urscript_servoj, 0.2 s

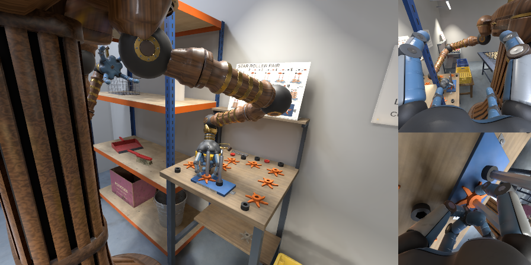R joints 33 77 -115 103 89 -90 -96, 484 -150 26, -38 -25 -89, -91 23 33, 4, tips 0 23 146, 47 -1 179, 0 47 179, 27 1 109. L joints 89 30 -38 134 151 -97 106, 300 304 550, -6 -100 5, -74 7 67, 195, tips 0 110 179, 110 0 179, 0 -110 179, -110 0 179. Torso joints 400. Base. Camera -200 -653 495, 74 61 -28, 65 -76 4
servoj([0.5695, 1.3390, -2.0109, 1.7937, 1.5461, -1.5670, -1.6694]) # right
rq_move(250) # right
set_thumb([0.000, 0.023, 0.146]) # right
set_index([0.047, -0.001, 0.179]) # right
set_middle([0.000, 0.047, 0.179]) # right
set_ring([0.027, 0.001, 0.109]) # right
servoj([1.5572, 0.5286, -0.6632, 2.3373, 2.6326, -1.6909, 1.8514]) # left
rq_move(0) # left
set_thumb([0.000, 0.110, 0.179]) # left
set_index([0.110, 0.000, 0.179]) # left
set_middle([0.000, -0.110, 0.179]) # left
set_ring([-0.110, 0.000, 0.179]) # left
set_torso([0.400])
set_base([0.000, 0.000, 0.0000])

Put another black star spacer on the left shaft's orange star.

servoj([0.5681, 1.3433, -2.0009, 1.7896, 1.5560, -1.5735, -1.6665]) # right
rq_move(253) # right
set_thumb([0.000, 0.026, 0.142]) # right
set_index([0.047, 0.000, 0.179]) # right
set_middle([0.000, 0.046, 0.179]) # right
set_ring([0.026, 0.000, 0.113]) # right
